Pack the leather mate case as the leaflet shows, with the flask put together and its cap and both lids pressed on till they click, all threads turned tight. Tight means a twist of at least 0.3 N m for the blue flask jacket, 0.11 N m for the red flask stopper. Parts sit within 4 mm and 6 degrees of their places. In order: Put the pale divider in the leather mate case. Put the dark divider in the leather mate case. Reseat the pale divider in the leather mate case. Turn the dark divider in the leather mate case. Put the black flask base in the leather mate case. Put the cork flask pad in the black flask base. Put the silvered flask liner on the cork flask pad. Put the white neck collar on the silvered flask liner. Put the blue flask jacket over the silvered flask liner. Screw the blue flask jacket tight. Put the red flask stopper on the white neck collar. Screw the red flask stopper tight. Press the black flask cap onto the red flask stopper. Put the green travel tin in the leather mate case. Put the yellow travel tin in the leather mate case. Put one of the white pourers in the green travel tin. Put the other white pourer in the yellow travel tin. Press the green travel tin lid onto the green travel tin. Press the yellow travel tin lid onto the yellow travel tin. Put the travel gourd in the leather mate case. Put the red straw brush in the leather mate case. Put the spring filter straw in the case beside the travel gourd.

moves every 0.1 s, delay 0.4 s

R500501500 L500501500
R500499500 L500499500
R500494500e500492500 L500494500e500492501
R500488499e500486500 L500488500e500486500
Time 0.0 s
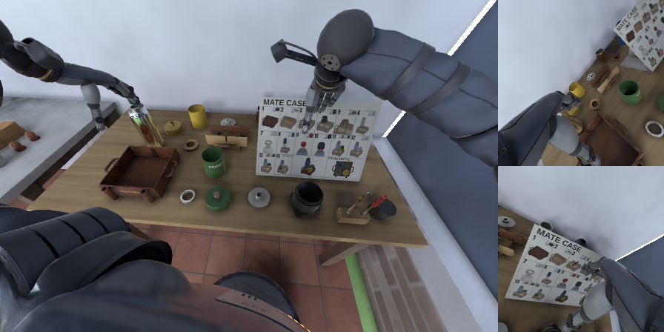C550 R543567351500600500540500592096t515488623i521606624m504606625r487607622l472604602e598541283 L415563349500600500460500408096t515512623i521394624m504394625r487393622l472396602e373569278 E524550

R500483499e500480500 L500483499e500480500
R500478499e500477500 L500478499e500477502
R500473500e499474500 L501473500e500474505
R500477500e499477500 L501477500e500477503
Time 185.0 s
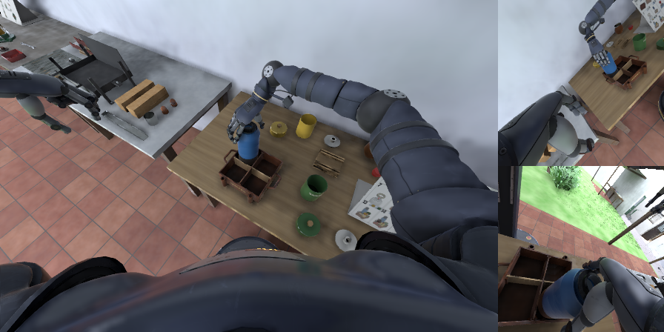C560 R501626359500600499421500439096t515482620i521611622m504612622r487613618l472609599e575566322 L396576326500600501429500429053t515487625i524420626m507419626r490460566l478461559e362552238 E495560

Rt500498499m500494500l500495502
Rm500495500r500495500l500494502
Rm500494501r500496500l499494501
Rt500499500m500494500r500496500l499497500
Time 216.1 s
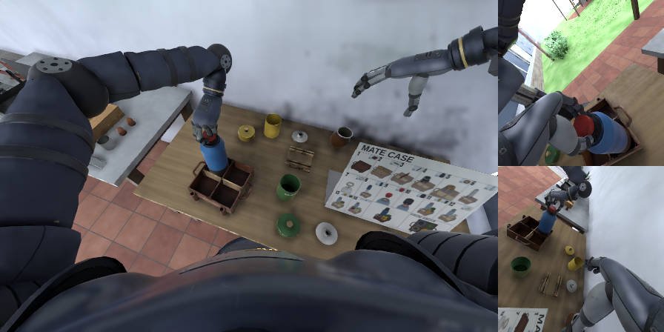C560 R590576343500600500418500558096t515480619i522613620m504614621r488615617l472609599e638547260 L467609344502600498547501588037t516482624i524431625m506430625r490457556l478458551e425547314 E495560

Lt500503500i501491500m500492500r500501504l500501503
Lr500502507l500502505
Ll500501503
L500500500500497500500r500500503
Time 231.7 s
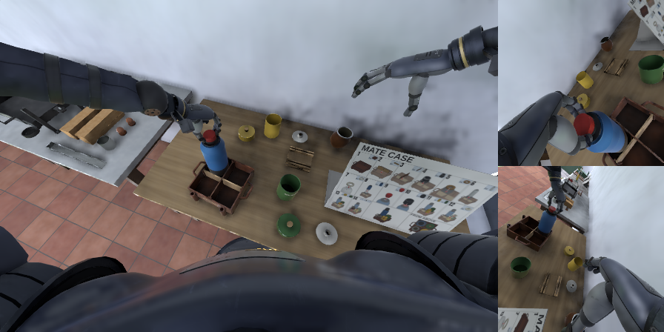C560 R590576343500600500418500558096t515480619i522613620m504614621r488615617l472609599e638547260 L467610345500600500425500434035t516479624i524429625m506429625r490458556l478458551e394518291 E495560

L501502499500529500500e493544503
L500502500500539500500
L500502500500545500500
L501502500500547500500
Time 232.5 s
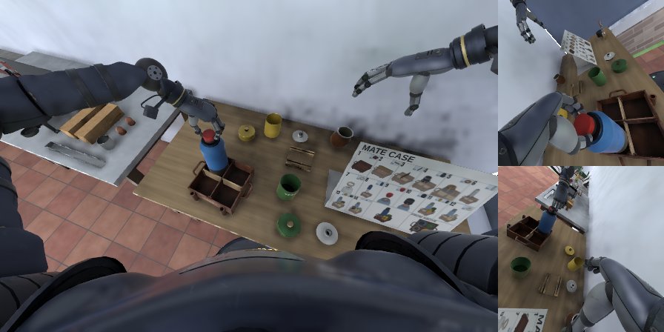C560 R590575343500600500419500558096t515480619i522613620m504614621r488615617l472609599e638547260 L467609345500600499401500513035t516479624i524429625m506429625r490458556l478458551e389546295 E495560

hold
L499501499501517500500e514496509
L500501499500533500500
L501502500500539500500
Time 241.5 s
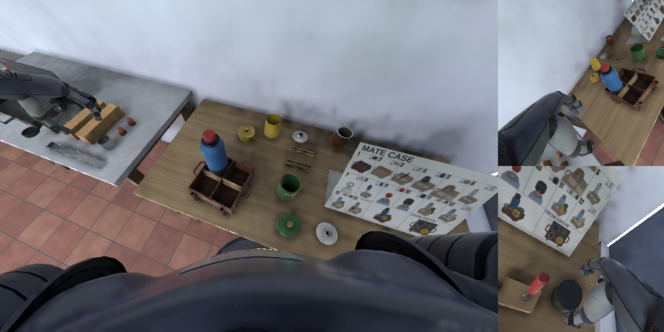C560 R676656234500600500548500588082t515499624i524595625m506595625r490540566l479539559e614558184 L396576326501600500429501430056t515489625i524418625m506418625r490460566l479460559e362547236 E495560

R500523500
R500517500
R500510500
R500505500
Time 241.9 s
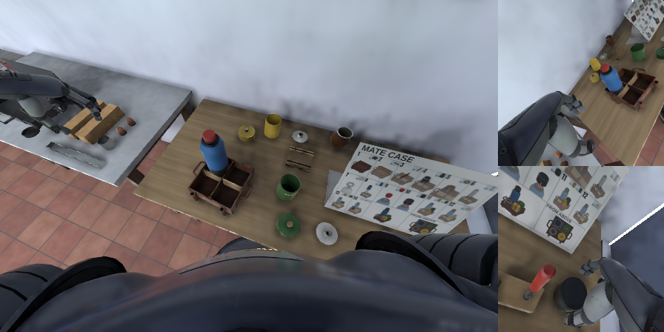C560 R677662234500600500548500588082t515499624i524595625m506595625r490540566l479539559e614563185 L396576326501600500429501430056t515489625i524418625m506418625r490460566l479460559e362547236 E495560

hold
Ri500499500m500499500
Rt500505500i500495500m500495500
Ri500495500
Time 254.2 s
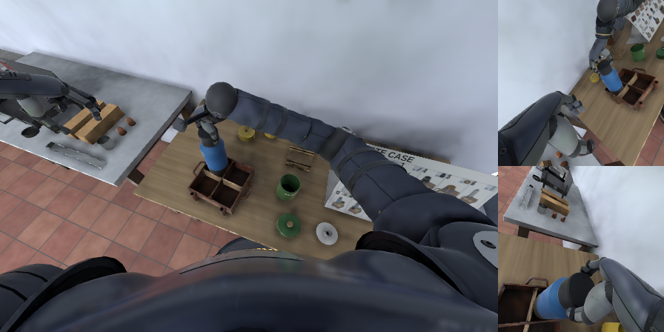C560 R467610345499600500438499579060t515508624i524583625m507583625r490543556l478541551e559589317 L396576326501600500429501430056t515489625i524418625m506418625r490460566l479460559e362547236 E495560

R501511500
R501504500
R501498500
R501494499
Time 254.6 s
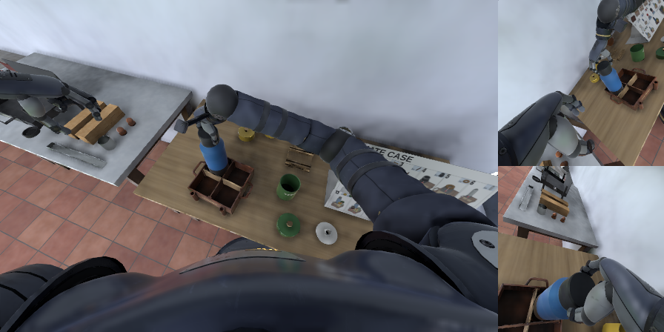C560 R467610346498600501438498579060t514508624i524583625m506583625r490543556l478541551e559589317 L396576326501600500429501430056t515489625i524418625m506418625r490460566l479460559e362547237 E495560

R500493499
hold
hold
hold
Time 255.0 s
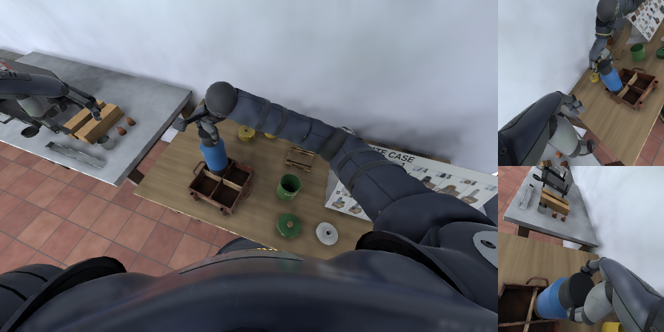C560 R468609345499600499438500579060t515508624i524583625m506583625r490543556l478541551e559589316 L396576326501600500429501430056t515489625i524418625m506418625r490460566l479460559e363546236 E495560

hold
R501502500
R501504500
R501503500
hold
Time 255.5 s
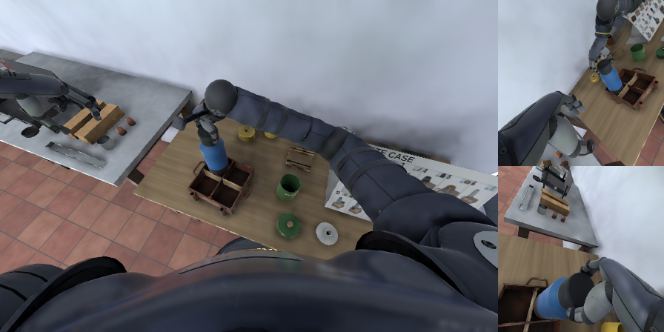C560 R467608345499600500438500579060t515508624i524583625m506583625r490543556l478541551e559588316 L396576326501600500429501430056t515489625i524418625m506418625r490460566l479460559e362547236 E495560

R500498499
hold
R500500499t501526497i499487499m500488498
Rt500509500i500496500m500496500
Rt500499500i500501500m500501500
Rt500498500i500502500m500502500
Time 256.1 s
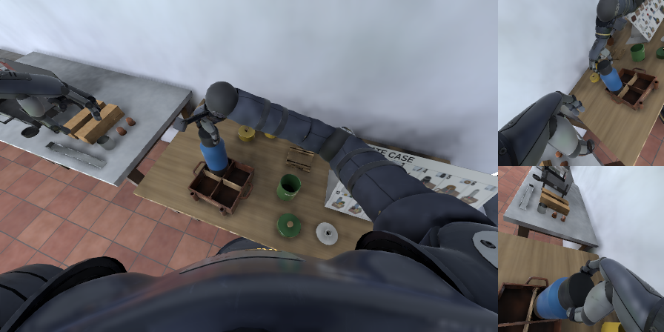C560 R467609345499600500438500579060t515508624i524583625m506583625r490543556l478541551e559589316 L396576326501600500429501430056t515489625i524418625m506418625r490460566l479460559e362546236 E495560

Rt500497500i500503500m500503500
Rt500496500i500504500m500504500
Rt500491500i500510500m500510500r500498504l500499502
R501502500t500493500i499508500m500508500l501498505
Rt500497500r500498507l500499504
Rr500500504
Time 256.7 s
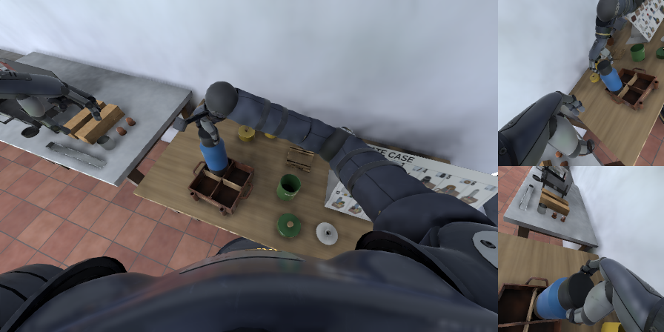C560 R467609345499600500438500579067t515504625i525587625m506587626r490543556l478541551e559589316 L396576326501600500429501430056t515489625i524418625m506418625r490460566l479460559e362547236 E495560

Rr500500503l500500502
R500501500r500500502
hold
Rr500500502l501500502
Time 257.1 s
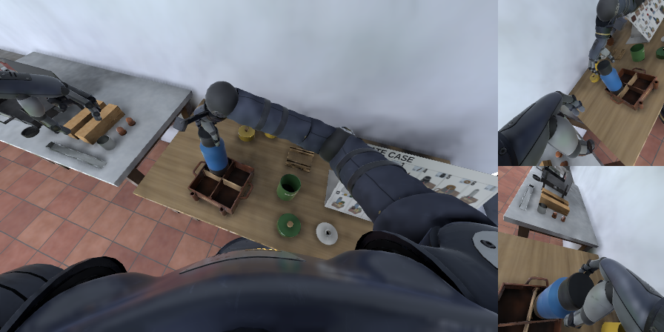C560 R467609345499600500438500579083t515497625i524595625m506595626r490541561l478540555e559589316 L396576326501600500429501430056t515489625i524418625m506418625r490460566l479460559e362547236 E495560

hold
R500499500r500499501
R500488500l500500501
R501474500t500496500i500505500m500505500e498484508
R505463498500499500500t501494500i500505501m500507500e500478510
R512461495500497500500
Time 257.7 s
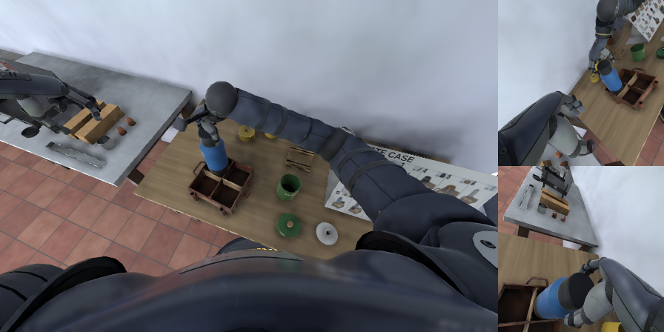C560 R467609345499600500438500579083t515498625i524595625m506595626r490541566l479540559e559589316 L396576326501600500429501430056t515489625i524418625m506418625r490460566l479460559e362547236 E495560

R527475490500494500500i500502500
R542493486500491500500t500499500
R549508484500490500500
R550517483500489500500
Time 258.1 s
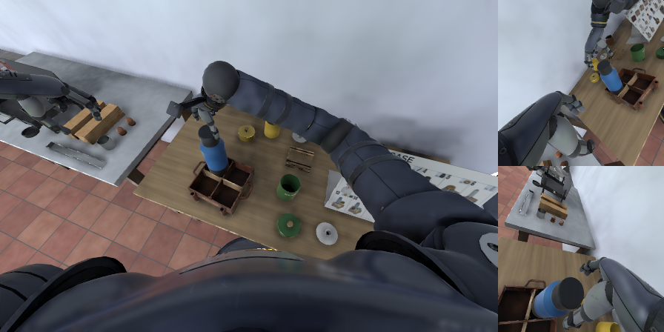C560 R469597344499600500437499578093t515492624i524601626m506601626r490540566l479539559e558583319 L396576326501600500429501430056t515489625i524418625m506418625r490460566l479460559e363547236 E495560

R549520482499489499500
R547520482499489499500
R547520482499489500500
R548521483500490500500
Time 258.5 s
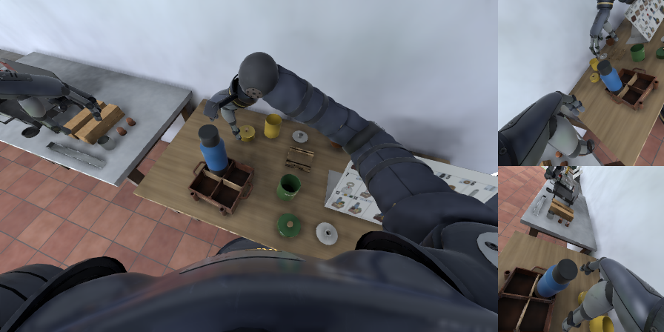C560 R486594338499600501427499569096t515491624i524602626m506602626r490540566l479539559e573584317 L396576326501600500429501430056t515489625i524418625m506418625r490460566l479460559e362547236 E495560

R548521483500490499500
R547522483499490499500
R544526484499490500500
R541530485500491500500
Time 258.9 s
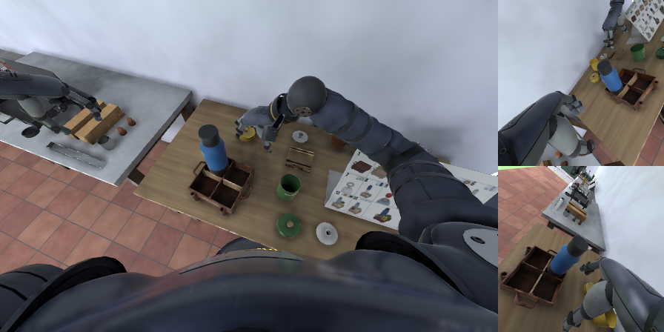C560 R510604330499600500416499554096t515491624i524602626m506602626r490540566l479539559e603588300 L396576326501600500429501430056t515489625i524418625m506418625r490460566l479460559e362547236 E495560

R538535487500492500500
R533541488500492500500
R526546491500494499500
R518547494500496499500
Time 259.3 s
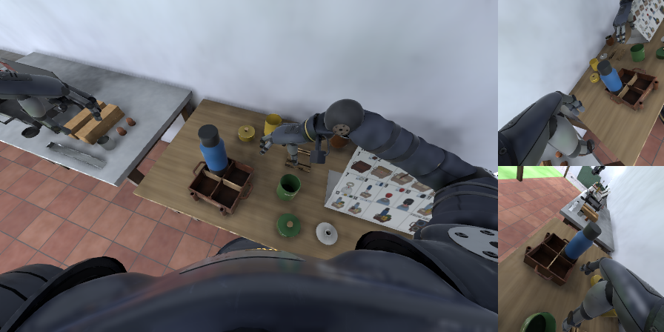C560 R528613323499600500410499543096t515491624i524602626m506602626r490540566l479539559e619585285 L396576326501600500429501430056t515489625i524418625m506418625r490460566l479460559e362547236 E495560

R510540497
R504530498500499500500
R501517499
hold
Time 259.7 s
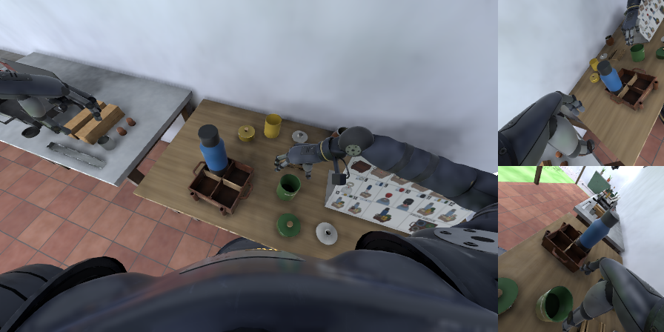C560 R542634319500600500405500533096t515491624i524602626m506602626r490540566l479539559e630579268 L396576326501600500429501430056t515489625i524418625m506418625r490460566l479460559e362547236 E495560

hold
hold
hold
R500508501
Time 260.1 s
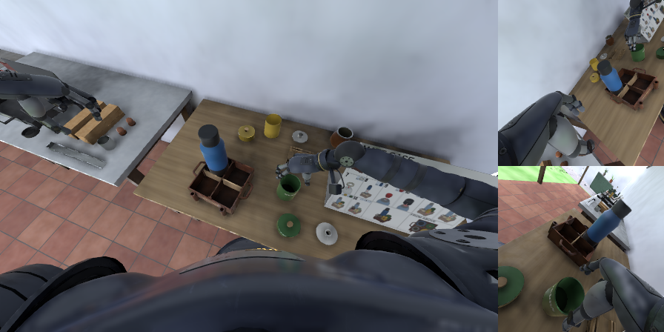C560 R543642318500600500405500532096t515491624i524602626m506602626r490540566l479539559e630581267 L396576326501600500429501430056t515489625i524418625m506418625r490460566l479460559e362547236 E495560

R500516501499500500500
R500521500
R500522501
R500519500
R500514499
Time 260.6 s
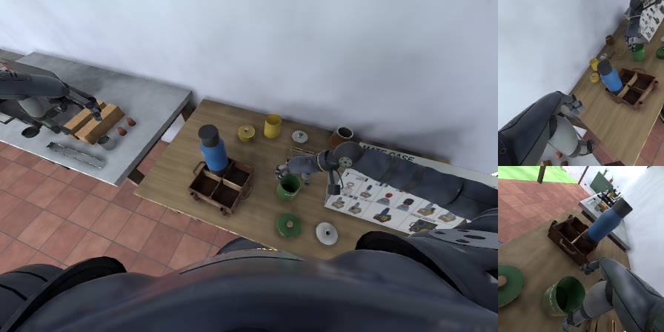C560 R543644318500600500405500532096t515491624i524602626m506602626r490540566l479539559e630581267 L396576326501600500429501430056t515489625i524418625m506418625r490460566l479460559e362547236 E495560

R500507500
hold
hold
R500501500t500504501i500498500m500497500
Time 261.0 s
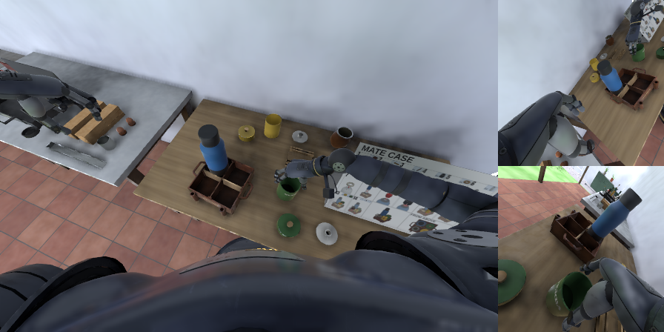C560 R543652318500600499405500532096t515491624i524602626m506602626r490540566l479539559e628585267 L396576326501600500429501430056t515489625i524418625m506418625r490460566l479460559e362547236 E495560

Rt500505501i500497500m500496500
Rt500504500i500497500m500496500
Ri500496500m500496500
Ri500496500m500496500
Rt500496499i500497500m500496500
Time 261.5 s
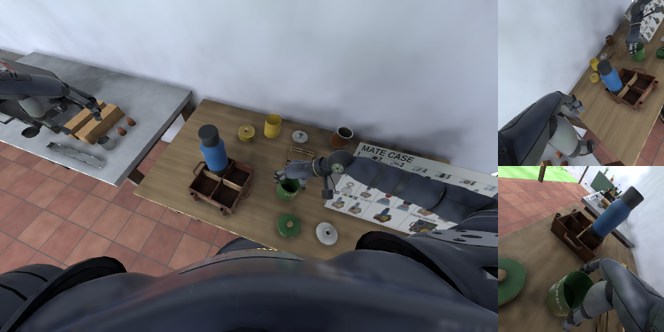C560 R543653318500600499405500532092t515493625i524600626m506600626r490540566l479539559e628586267 L396576326501600500429501430056t515489625i524418625m506418625r490460566l479460559e362547236 E495560

Ri500497500m500495500
Ri500497500m500495500
Ri500497500m500495500
Ri500497500m500495500
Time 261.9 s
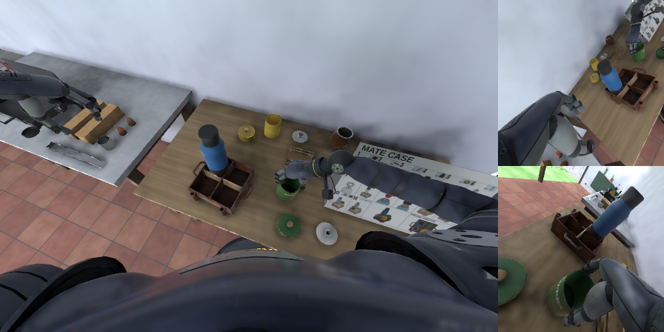C560 R543653318500600499405500532084t515495625i524595626m506594626r490540566l479539559e628586267 L396576326501600500429501430056t515489625i524418625m506418625r490460566l479460559e362547236 E495560

Ri500497500m500495500
Ri500497500m500495500
Ri500497500m500500499
Ri500497499
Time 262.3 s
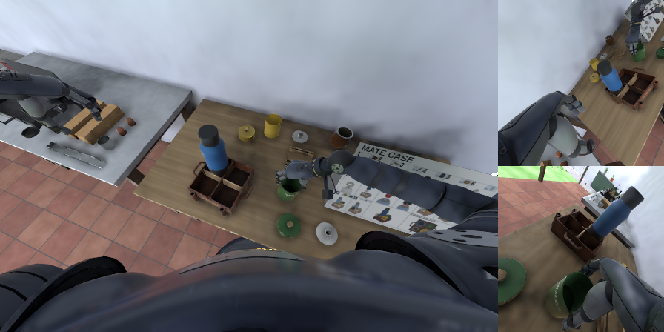C560 R543653318500600499405500532084t515492624i524591626m506589626r490540566l479539559e628586267 L396576326501600500429501430056t515489625i524418625m506418625r490460566l479460559e362547236 E495560

Ri500497500m500501500
Rt500502500i500501500
Rt500508502i500498500m500497500
Rt500513502i500495500m500494499r500500497l500500497
Rt500516503i500492500m500492499l501500497
Rt500514502r500500497
Rt500514502i499492500m500491499r500500497l501501498
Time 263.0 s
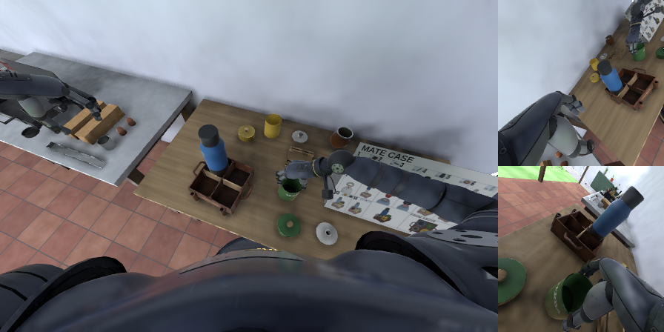C560 R543653318500600499405500532081t515492624i524587626m506588625r490540566l479539559e628586267 L396576326501600500429501430056t515489625i524418625m506418625r490460566l479460559e362547236 E495560

Rl500500498
Rt500513502r500500497l500500498
R500499500r500500497l500500498
R499487500500501500500
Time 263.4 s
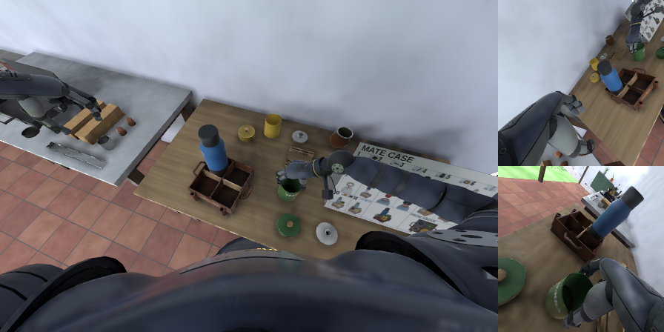C560 R543653318500600499405500532076t515496625i524587625m506587625r491540561l479540556e628586267 L396576326501600500429501430056t515489625i524418625m506418625r490460566l479460559e362547236 E495560

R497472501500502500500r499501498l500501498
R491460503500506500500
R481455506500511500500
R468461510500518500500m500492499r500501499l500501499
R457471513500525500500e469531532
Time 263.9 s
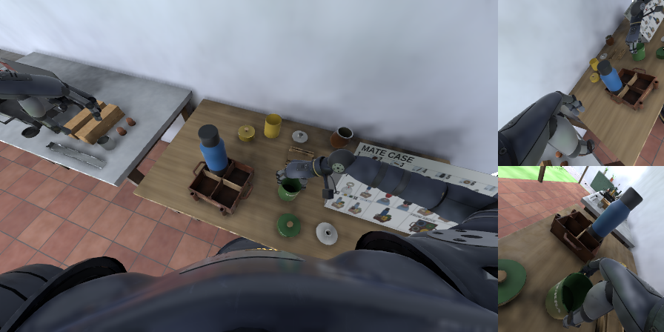C560 R542649318500600500405500533076t515495625i524587625m506587625r491540558l479540553e628584267 L396576326501600500429501430056t515489625i524418625m506418625r490460566l479460559e362547236 E495560

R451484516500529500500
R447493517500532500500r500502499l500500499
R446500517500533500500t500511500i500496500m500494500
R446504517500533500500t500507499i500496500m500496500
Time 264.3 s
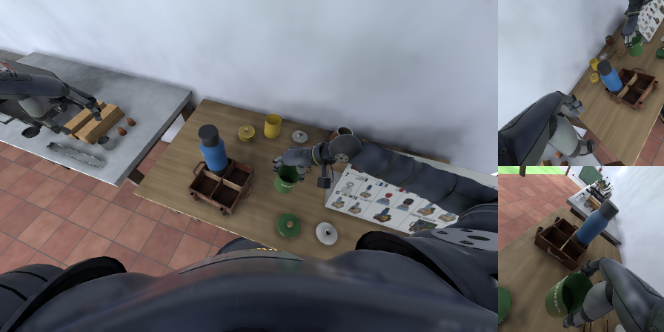C560 R532631322500600500414500552076t515495625i524587625m506587625r490541557l478542552e621590276 L396576326501600500429501430056t515489625i524418625m506418625r490460566l479460559e362547236 E495560

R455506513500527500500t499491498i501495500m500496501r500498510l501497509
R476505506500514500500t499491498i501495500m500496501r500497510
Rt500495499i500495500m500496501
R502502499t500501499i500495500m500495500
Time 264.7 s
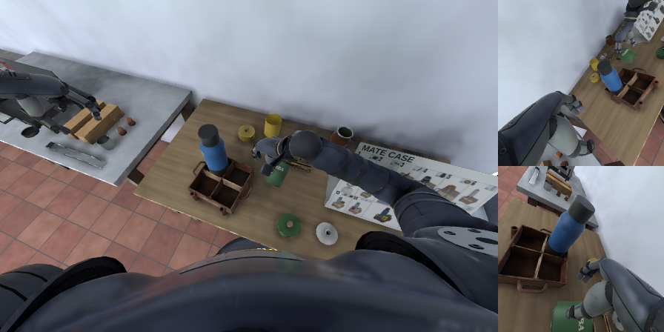C560 R509628329500600500448500585052t516511627i523578625m506578625r490543556l478542551e591609290 L396576326501600500429500430056t515489625i524418625m506418625r490460566l479460559e362547236 E495560

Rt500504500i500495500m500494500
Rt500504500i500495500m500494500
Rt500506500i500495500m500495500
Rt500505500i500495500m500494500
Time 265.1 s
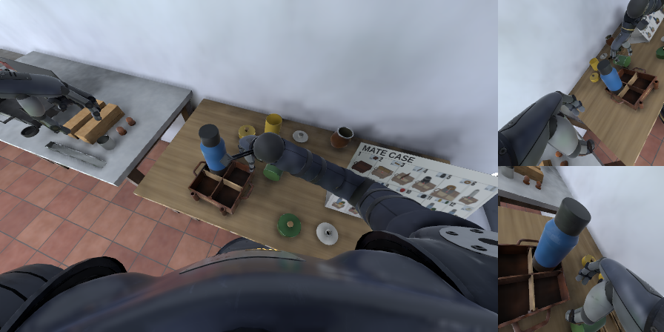C560 R500629332500600499465500594054t515504625i524572625m506573626r490540565l479539559e583612292 L396576326501600500429501430056t515489625i524418625m506418625r490460566l479460559e363546236 E495560

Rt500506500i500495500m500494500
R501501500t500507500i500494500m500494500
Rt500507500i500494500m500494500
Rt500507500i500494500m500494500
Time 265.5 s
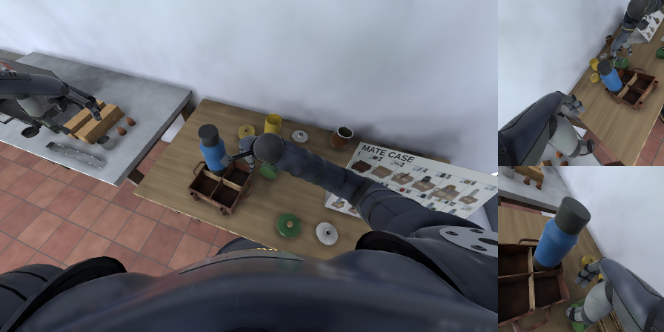C560 R500629331499600500465500594042t515509625i524566626m506566626r490540566l479539560e583612292 L396576326501600500429501430056t515489625i524418625m506418625r490460566l479460559e363547236 E495560

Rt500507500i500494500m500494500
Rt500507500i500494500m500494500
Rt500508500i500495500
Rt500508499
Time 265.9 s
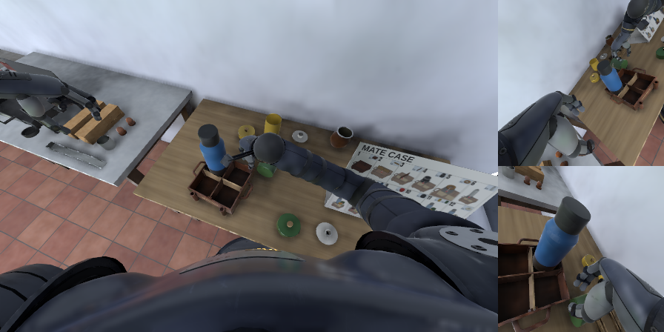C560 R500629332499600499465500594027t515517625i524559626m506558626r490540566l479539560e582612292 L396576326501600500429501430056t515489625i524418625m506418625r490460566l479460559e362547236 E495560

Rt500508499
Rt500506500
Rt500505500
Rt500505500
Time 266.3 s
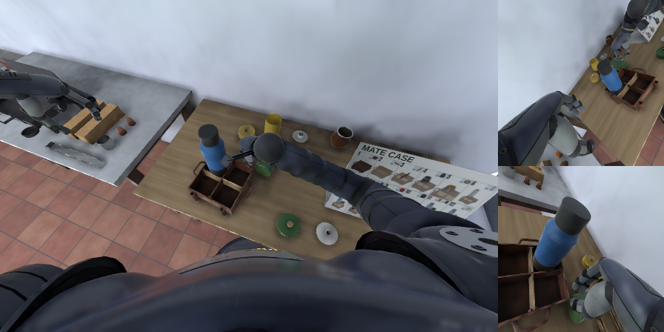C560 R500629332499600499465500594011t515526625i524552626m506551626r490540566l479539560e582612292 L396576326501600500429501430056t515489625i524418625m506418625r490460566l479460559e362547236 E495560

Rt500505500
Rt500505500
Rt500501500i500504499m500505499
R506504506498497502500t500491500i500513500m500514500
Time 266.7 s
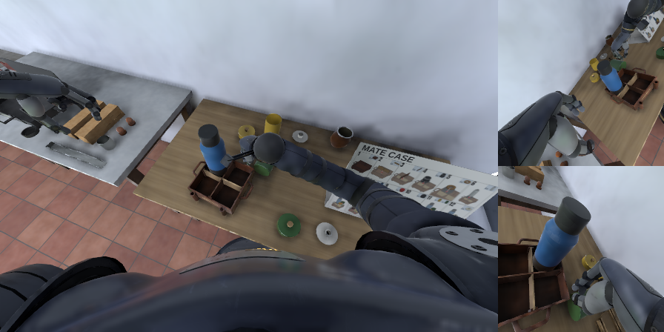C560 R500629332499600499465500594001t515534624i524550626m506550626r490540566l479539560e582612292 L396576326501600500429501430056t515489625i524418625m506418625r490460566l479460559e362547236 E495560

R513507515496492504500t500482500i501523501m500517500
R520511523494487507500t500476500i500520500m500523500
R524513528493484509500t500474500i499521500m500523500
R527513531492483509500t500474500i499527499m500526500
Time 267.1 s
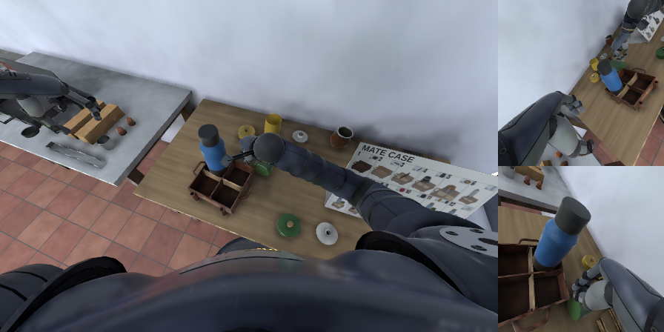C560 R500629332499600499464501593000t515539624i524552625m506553625r490540566l479539560e584611291 L396576326501600500429501430056t515489625i524418625m506418625r490460566l479460559e362547236 E495560

R527513532492483509500t500479500i500528499m500526500
R526513532492484510500t500487500
R526513533492484510500t500492499
R526514532492483510500
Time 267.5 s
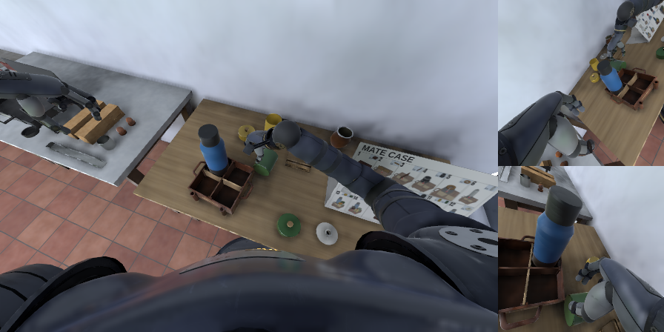C560 R507633340491599490448504586048t515514625i524576626m506578625r490540566l479539560e594607290 L396576326501600500429501430056t515489625i524418625m506418625r490460566l479460559e362547236 E495560

R525514532493483510500
R522515527494485508500
R518517522495488507500
R511519514496492504500
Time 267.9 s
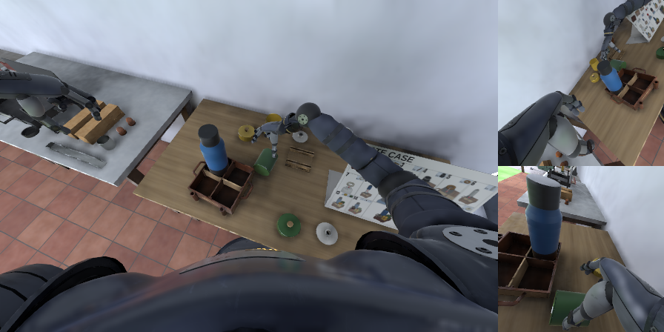C560 R519638354482595474428505569096t515492624i524604625m506604626r490540566l479539560e599601292 L396576326501600500429501430056t515489625i524418625m506418625r490460566l479460559e362547236 E495560

R506520506498496501500
R503515501500499500500
hold
hold
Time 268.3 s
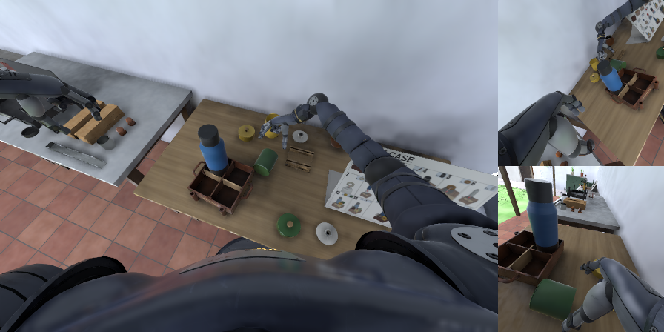C560 R528644365477589460414501551096t515490624i524604625m506604626r490540566l479539560e590598301 L396576326501600500429501430056t515489625i524418625m506418625r490460566l479460559e362547236 E495560

hold
R497510496
R495519492
R493525489500499500500
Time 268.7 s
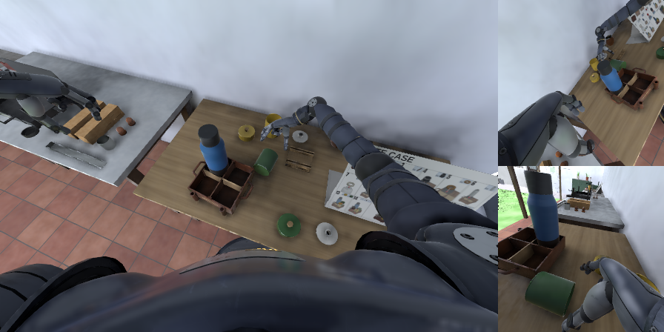C560 R530649366477588458412500548096t515490624i524604625m506604626r490540566l479539560e586599303 L396576326501600500429501430056t515489625i524418625m506418625r490460566l479460559e362547236 E495560

R493526488
R495522490
R496516492
R497513494
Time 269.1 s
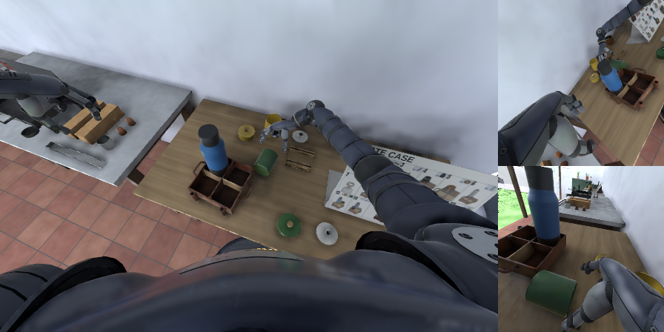C560 R529653365477588458412500548096t515490624i524604625m506604626r490540566l479539560e586600302 L396576326501600500429501430056t515489625i524418625m506418625r490460566l479460559e362547236 E495560

R497512495
R498507497
hold
hold
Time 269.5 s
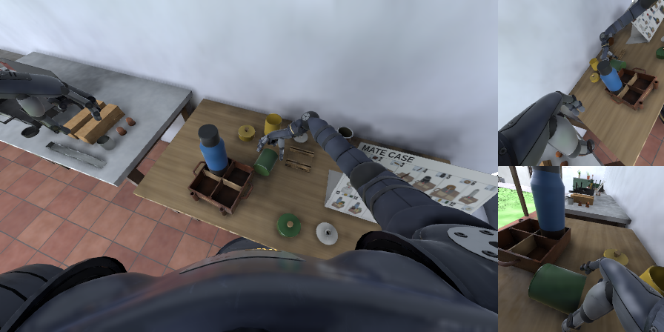C560 R526662360477588458412500548096t515490624i524604625m506604626r490540566l479539560e584604299 L396576326501600500429501430056t515489625i524418625m506418625r490460566l479460559e362547236 E495560

Rt500507501i500496501m500496500
Ri500495501
Rt500506500i500496500m500496500
Rt500504500i500496500m500495500
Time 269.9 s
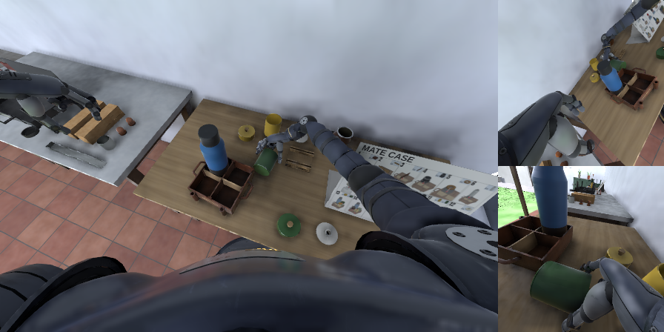C560 R525665359477588458412500548096t515490624i524604625m506604626r490540566l479539560e584606298 L396576326501600500429501430056t515489625i524418625m506418625r490460566l479460559e362547236 E495560

Rt500504500i500497500
Rt500505500i500496500m500495500
Rt500505500m500495500
Rt499500500i500501500m500495500
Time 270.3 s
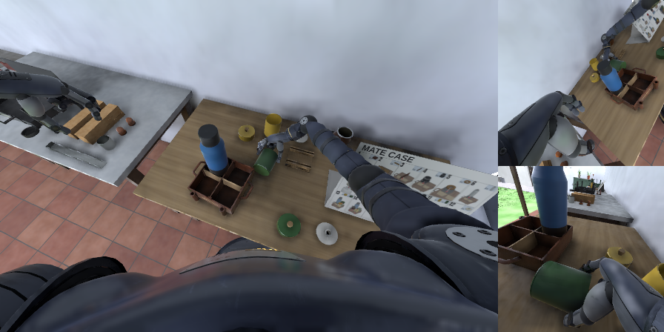C560 R525665359477588458412500548087t516497624i524598626m506600625r490540566l479539560e584606298 L396576326501600500429501430056t515489625i524418625m506418625r490460566l479460559e362547236 E495560

Rt500504500i500499500m500499500
Rt500515501i500494501m500495500r500501498l500501498
Rt501525499i499489501m500490499r500500497l501500497
Rt501527499i499487501m500487499r500500497l501500497
Rr500500497l501500497
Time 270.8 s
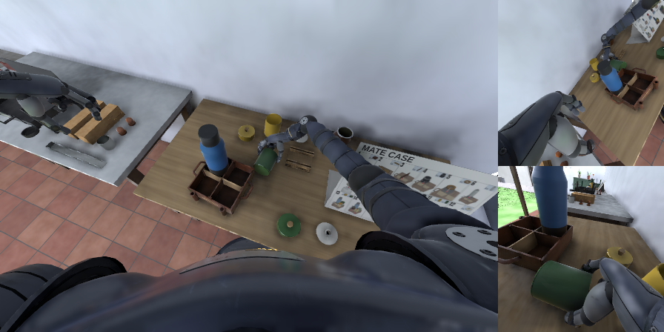C560 R525665359477588458412500548080t515500624i524596626m506594625r490540566l479539560e584606298 L396576326501600500429501430056t515489625i524418625m506418625r490460566l479460559e362547236 E495560

Ri499486501m500486499r500500497
Ri499487501r500500497l500500498
Rm500487499r500500497l500500498
hold
